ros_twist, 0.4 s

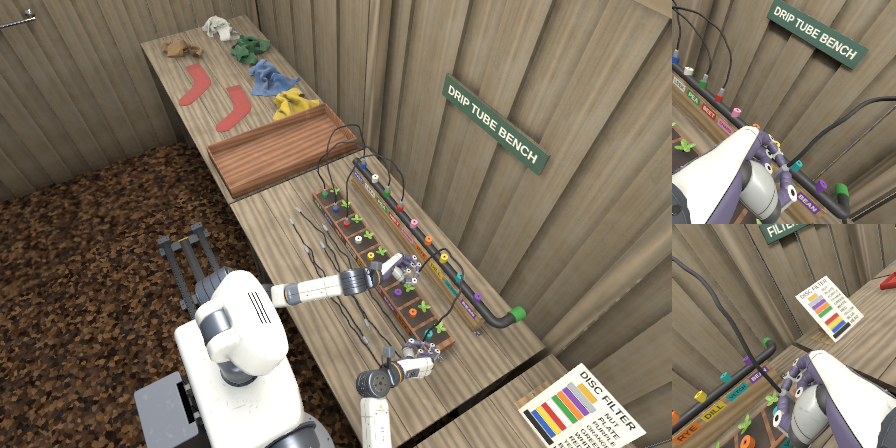R 529 -35 991, 68 61 -41, 67 -74 0, 1, tips 17 35 106, 19 56 108, 7 45 63, -10 43 56, -22 41 51. L 620 127 1058, 68 -64 -35, -69 -72 -2, 1, tips 19 -35 105, 19 -57 107, 7 -45 62, -10 -43 56, -22 -42 51. Base. Camera 80 -342 2204, 28 53 -80, 88 -48 -1

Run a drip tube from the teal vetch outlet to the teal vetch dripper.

right_twist: {linear: {x: 0.085, y: 0.086, z: -0.048}, angular: {x: 0.26, y: -0.06, z: -0.10}}
right_gripper: {position: 0.000}
right_thumb: {thumb_x: 0.002, thumb_y: 0.000, thumb_z: 0.003}
right_index: {index_x: 0.000, index_y: -0.002, index_z: -0.003}
right_middle: {middle_x: 0.000, middle_y: 0.000, middle_z: 0.000}
right_ring: {ring_x: 0.000, ring_y: 0.000, ring_z: 0.000}
right_little: {little_x: 0.000, little_y: 0.000, little_z: 0.000}
left_twist: {linear: {x: 0.200, y: -0.077, z: -0.004}, angular: {x: -0.10, y: -0.07, z: 0.01}}
left_gripper: {position: 0.000}
left_thumb: {thumb_x: 0.001, thumb_y: -0.010, thumb_z: -0.010}
left_index: {index_x: 0.004, index_y: 0.010, index_z: -0.013}
left_middle: {middle_x: 0.000, middle_y: 0.000, middle_z: 0.000}
left_ring: {ring_x: 0.000, ring_y: 0.000, ring_z: 0.000}
left_little: {little_x: 0.000, little_y: 0.000, little_z: 0.000}
cmd_vel: {linear: {x: 0.000, y: 0.000}, angular: {z: 0.000}}
